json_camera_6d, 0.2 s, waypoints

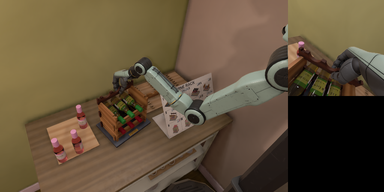R -145 -36 1123, -20 76 62, -67 -57 48, 6, tips 19 43 148, 30 68 150, 8 68 150, -14 52 68. Base. Camera 1012, 6 -71 -70
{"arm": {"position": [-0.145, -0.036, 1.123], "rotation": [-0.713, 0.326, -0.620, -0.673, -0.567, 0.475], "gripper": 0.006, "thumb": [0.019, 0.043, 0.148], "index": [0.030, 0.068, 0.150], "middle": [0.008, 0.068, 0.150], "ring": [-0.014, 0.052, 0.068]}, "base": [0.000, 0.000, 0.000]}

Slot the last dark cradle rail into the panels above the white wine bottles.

{"arm": {"position": [-0.147, -0.033, 1.123], "rotation": [-0.713, 0.325, -0.621, -0.673, -0.567, 0.476], "gripper": 0.000, "thumb": [0.022, 0.066, 0.140], "index": [0.029, 0.057, 0.146], "middle": [0.007, 0.057, 0.145], "ring": [-0.014, 0.052, 0.068]}, "base": [0.000, 0.000, -0.001]}
